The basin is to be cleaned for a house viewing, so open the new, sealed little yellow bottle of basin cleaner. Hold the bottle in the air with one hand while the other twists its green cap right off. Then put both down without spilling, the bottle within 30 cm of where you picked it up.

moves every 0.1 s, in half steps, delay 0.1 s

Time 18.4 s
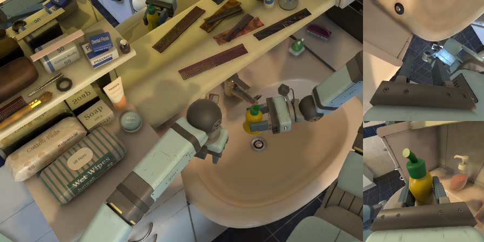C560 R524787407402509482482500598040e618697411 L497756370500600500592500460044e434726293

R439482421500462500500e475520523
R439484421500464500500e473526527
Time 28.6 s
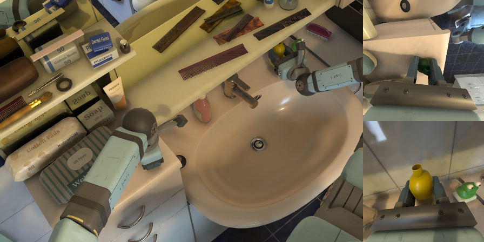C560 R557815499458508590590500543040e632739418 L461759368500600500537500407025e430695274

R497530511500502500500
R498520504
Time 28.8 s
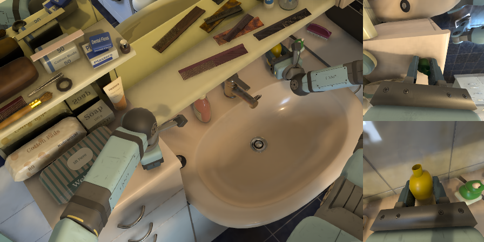C560 R557819500459508591591500542040e632743418 L461759368500600500537500407025e430695274

hold
R500502500
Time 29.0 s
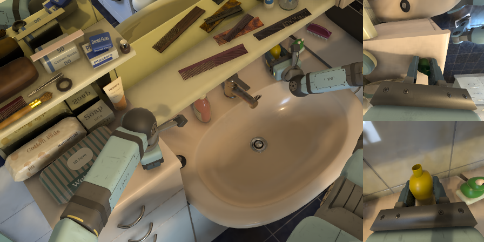C560 R556821501459508591591500541040e632744419 L461759368500600500537500407025e430695274

hold
hold
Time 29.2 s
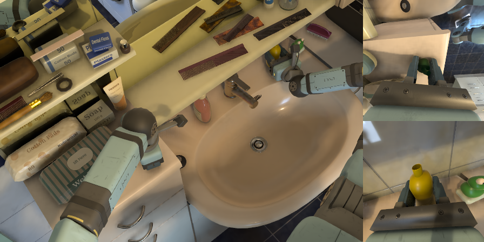C560 R556821501459508591591500541040e632744419 L461759368500600500537500407025e430695274

L500500500
hold
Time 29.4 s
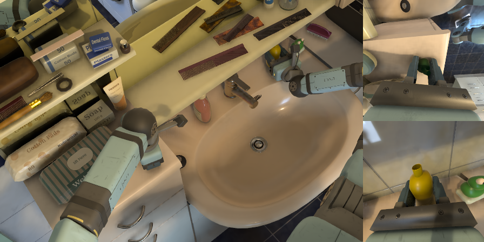C560 R556821501459508591591500541040e632744419 L461759368500600500537500407025e430695274

hold
hold
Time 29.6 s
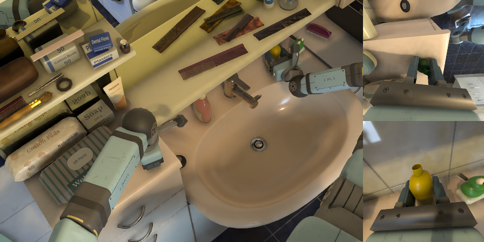C560 R556821501459508591591500541040e632744419 L461759368500600500537500407025e430695274

R500502500500500500529 L499500501500500500527
hold
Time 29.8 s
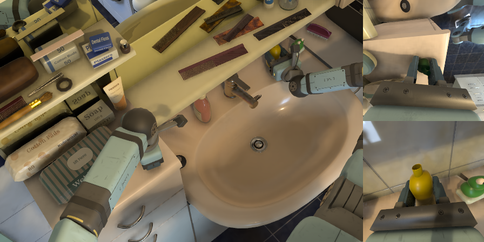C560 R556821501459508591591500541040e632744419 L461759368500600500537500407025e430695274

hold
hold
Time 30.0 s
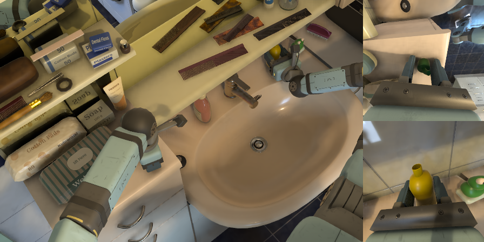C560 R556821501459508591591500541055e632745419 L461759368500600500537500407049e430695274

hold
hold
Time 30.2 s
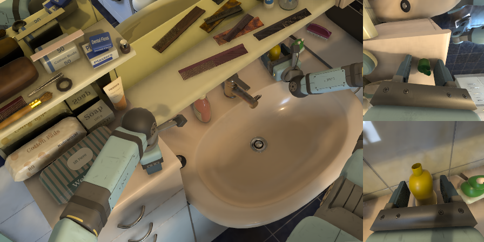C560 R556821501459508591591500541069e632745419 L461759368500600500537500407052e430695274

R502498496 L501498499
R508498485 L501490499
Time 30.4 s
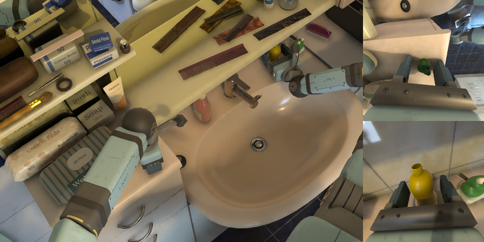C560 R556821501459508591591500541069e632744418 L461759368500600500537500407052e430695274

R516496464 L501474499
R527490438 L500450500
